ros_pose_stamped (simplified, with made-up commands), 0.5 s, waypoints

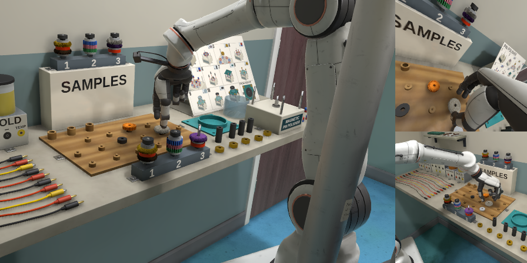R 670 58 56, 0 0 -100, 95 -32 0, 51, tips 21 30 176, 34 103 178, 9 103 178, -14 57 94, -30 55 85. Base. Camera -360 558 463, 80 -49 -36, -49 -87 10
pose: {position: {x: 0.6700, y: 0.0575, z: 0.0556}, orientation: {x: -0.812, y: -0.584, z: 0.001, w: 0.001}}
gripper: {position: 0.0509}
thumb: {thumb_x: 0.0214, thumb_y: 0.0305, thumb_z: 0.1764}
index: {index_x: 0.0340, index_y: 0.1027, index_z: 0.1783}
middle: {middle_x: 0.0089, middle_y: 0.1026, middle_z: 0.1776}
ring: {ring_x: -0.0139, ring_y: 0.0573, ring_z: 0.0939}
little: {little_x: -0.0299, little_y: 0.0553, little_z: 0.0848}
base: {forward: 0.0000, left: 0.0000, turn_left: 0.000}

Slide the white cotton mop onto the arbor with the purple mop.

pose: {position: {x: 0.6698, y: 0.0580, z: 0.0239}, orientation: {x: -0.812, y: -0.583, z: 0.000, w: 0.000}}
thumb: {thumb_x: 0.0214, thumb_y: 0.0310, thumb_z: 0.1763}
index: {index_x: 0.0339, index_y: 0.1032, index_z: 0.1783}
middle: {middle_x: 0.0089, middle_y: 0.1025, middle_z: 0.1777}
ring: {ring_x: -0.0139, ring_y: 0.0573, ring_z: 0.0937}
little: {little_x: -0.0300, little_y: 0.0558, little_z: 0.0844}
